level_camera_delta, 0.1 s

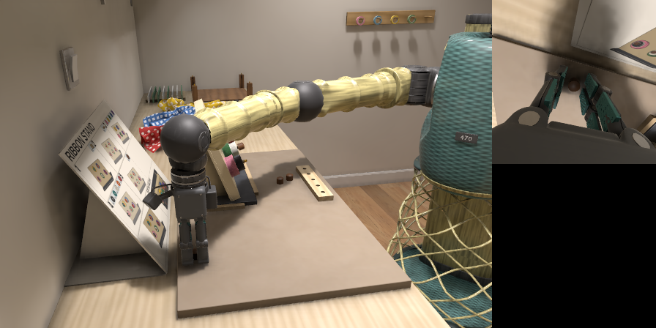R -111 444 655, 0 100 0, -15 0 99, 35. Base. Camera 1262, -1 37 93, 100 2 0

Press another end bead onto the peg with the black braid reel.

R500500500500500500465 B500500500
